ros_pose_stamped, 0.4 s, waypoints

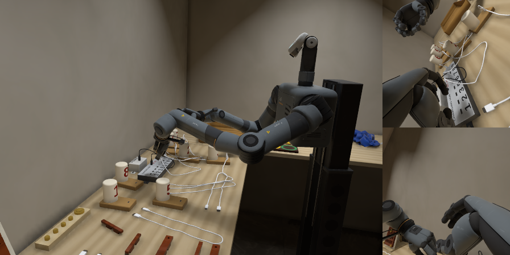R 591 -104 258, 33 87 -36, 82 -8 57, 34, tips 17 22 123, 26 72 124, 6 72 124, -13 40 66. L 690 42 129, 31 -10 -94, 9 99 -8, 14, tips 17 -25 108, 26 -68 109, 6 -44 74, -13 -40 66. Base. Camera 553 1278 607, 0 -97 -26, -100 0 3
right_pose: {position: {x: 0.5906, y: -0.1037, z: 0.2576}, orientation: {x: -0.494, y: -0.661, z: -0.543, w: 0.154}}
right_gripper: {position: 0.0337}
right_thumb: {thumb_x: 0.0168, thumb_y: 0.0220, thumb_z: 0.1232}
right_index: {index_x: 0.0258, index_y: 0.0723, index_z: 0.1244}
right_middle: {middle_x: 0.0056, middle_y: 0.0722, middle_z: 0.1244}
right_ring: {ring_x: -0.0131, ring_y: 0.0402, ring_z: 0.0663}
left_pose: {position: {x: 0.6903, y: 0.0425, z: 0.1293}, orientation: {x: 0.039, y: 0.985, z: -0.045, w: 0.160}}
left_gripper: {position: 0.0139}
left_thumb: {thumb_x: 0.0167, thumb_y: -0.0253, thumb_z: 0.1081}
left_index: {index_x: 0.0258, index_y: -0.0676, index_z: 0.1093}
left_middle: {middle_x: 0.0056, middle_y: -0.0437, middle_z: 0.0745}
left_ring: {ring_x: -0.0131, ring_y: -0.0400, ring_z: 0.0665}
base: {forward: 0.0000, left: 0.0000, turn_left: 0.000}

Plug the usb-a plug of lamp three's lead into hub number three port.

right_pose: {position: {x: 0.5909, y: -0.1035, z: 0.2575}, orientation: {x: -0.494, y: -0.661, z: -0.543, w: 0.154}}
right_gripper: {position: 0.0340}
right_thumb: {thumb_x: 0.0168, thumb_y: 0.0218, thumb_z: 0.1232}
right_index: {index_x: 0.0254, index_y: 0.0724, index_z: 0.1244}
right_middle: {middle_x: 0.0056, middle_y: 0.0724, middle_z: 0.1244}
right_ring: {ring_x: -0.0132, ring_y: 0.0401, ring_z: 0.0662}
left_pose: {position: {x: 0.6847, y: 0.0436, z: 0.0330}, orientation: {x: 0.039, y: 0.985, z: -0.045, w: 0.159}}
left_gripper: {position: 0.0140}
left_thumb: {thumb_x: 0.0167, thumb_y: -0.0251, thumb_z: 0.1081}
left_index: {index_x: 0.0256, index_y: -0.0676, index_z: 0.1093}
left_middle: {middle_x: 0.0056, middle_y: -0.0437, middle_z: 0.0744}
left_ring: {ring_x: -0.0132, ring_y: -0.0400, ring_z: 0.0666}
